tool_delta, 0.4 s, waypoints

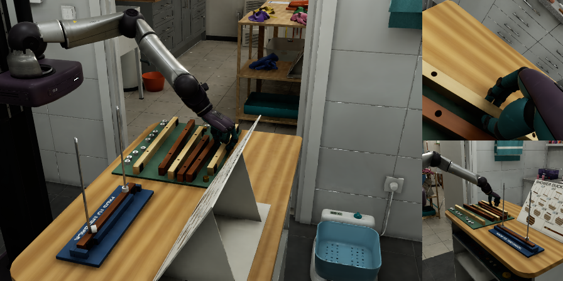R 41 656 1309, 3 100 4, 96 -2 -28, 14, tips 15 33 124, 23 62 125, 6 62 125, -10 43 56, -22 41 51. Base. Camera 689, 0 44 90, 100 0 0

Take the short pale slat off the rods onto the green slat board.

R500500500500500500511t500494500i500506500m500506500r500500500l501499501 B500500500
